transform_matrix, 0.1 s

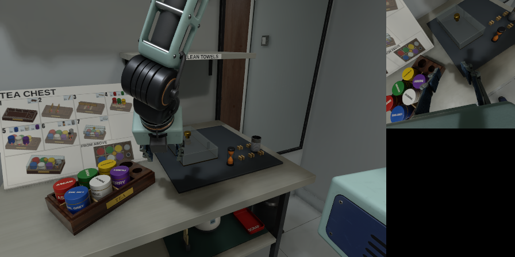R 458 299 125, 62 -11 -78, -18 -98 -1, 62. Camera -45 353 393, 90 -24 -36, -26 -97 0
matrix: 0.762 -0.181 0.622 0.458 -0.144 -0.983 -0.110 0.299 0.632 -0.006 -0.775 0.125; gripper: 0.062

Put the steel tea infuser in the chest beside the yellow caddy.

matrix: 0.763 -0.207 0.613 0.476 -0.161 -0.978 -0.130 0.249 0.626 0.001 -0.780 0.125
